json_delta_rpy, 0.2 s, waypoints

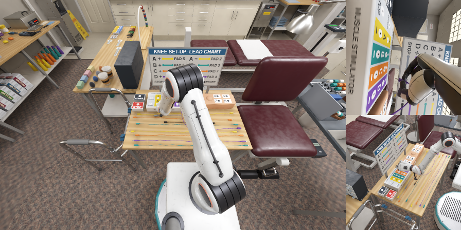R 762 137 136, 60 -64 -48, 78 59 19, 0, tips 25 55 155, 26 80 156, 9 64 89, -15 61 79, -31 60 72. Base. Head 0 54. Camera 15 158 864, 58 0 -81, 0 -100 0

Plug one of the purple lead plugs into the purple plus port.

{"arm": {"position": {"x": 2.5, "y": -5.4, "z": -3.2}, "rotation": {"roll": -8.1, "pitch": 1.3, "yaw": -4.1}, "thumb": {"thumb_x": 2.9, "thumb_y": 19.4, "thumb_z": -10.4}, "index": {"index_x": 4.2, "index_y": -18.3, "index_z": -10.4}, "middle": {"middle_x": 0.0, "middle_y": -0.5, "middle_z": 0.2}, "ring": {"ring_x": -0.3, "ring_y": 0.4, "ring_z": -0.3}, "little": {"little_x": 0.9, "little_y": -0.6, "little_z": 0.6}}}
